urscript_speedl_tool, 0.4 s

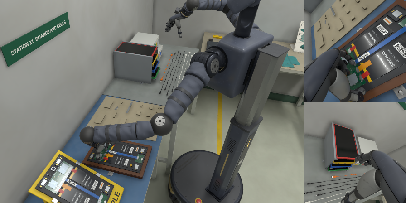R 157 528 1401, 0 100 0, -67 0 74, 96, tips 15 -12 123, 21 106 124, 4 106 125, -13 107 122, -28 104 102. L -205 920 749, -3 99 -14, -22 -15 -96, 42, tips 15 -7 120, 15 -86 119, 6 -44 74, -10 -40 66, -21 -39 59. Base. Camera 957, 3 61 79, 100 -5 0

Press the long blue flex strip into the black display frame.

speedl(in_tool([0.000, 0.000, 0.000, 0.00, 0.00, 0.00]), a=5) # right
rq_move(0) # right
set_thumb([0.000, 0.000, 0.000]) # right
set_index([0.000, 0.000, 0.000]) # right
set_middle([0.000, 0.000, 0.000]) # right
set_ring([0.000, 0.000, 0.000]) # right
set_little([0.000, 0.000, 0.000]) # right
speedl(in_tool([0.001, -0.005, 0.027, 0.00, 0.00, 0.00]), a=5) # left
rq_move(140) # left
set_thumb([0.000, 0.000, 0.000]) # left
set_index([-0.002, -0.003, 0.002]) # left
set_middle([0.000, 0.000, 0.000]) # left
set_ring([0.000, 0.000, 0.000]) # left
set_little([0.000, 0.000, 0.000]) # left
set_base([0.000, 0.000, 0.000])
